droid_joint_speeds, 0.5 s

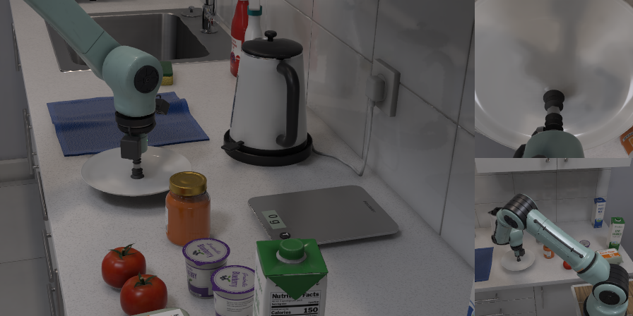R joints 26 52 -25 95 30 41 141, 627 -491 24, 0 0 -100, -46 -89 0, 0. Camera -643 -276 677, 86 -27 -43, -29 -96 3

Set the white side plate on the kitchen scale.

[0.03, -0.08, -0.05, -0.02, -0.05, 0.10, -0.02, 1.00]
